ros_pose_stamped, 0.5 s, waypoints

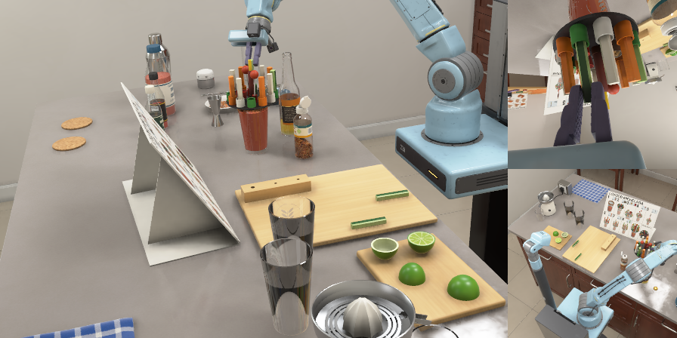R 577 -151 236, 33 58 -74, -86 51 2, 11. Base. Camera 930 1490 714, -18 -89 -43, -97 23 -8
pose: {position: {x: 0.5775, y: -0.1507, z: 0.2357}, orientation: {x: -0.460, y: 0.813, z: 0.185, w: 0.306}}
gripper: {position: 0.0112}
base: {forward: 0.0000, left: 0.0000, turn_left: 0.000}

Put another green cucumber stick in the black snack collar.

pose: {position: {x: 0.5771, y: -0.1513, z: 0.2232}, orientation: {x: -0.460, y: 0.813, z: 0.184, w: 0.307}}
gripper: {position: 0.0072}
base: {forward: 0.0000, left: -0.0001, turn_left: 0.000}
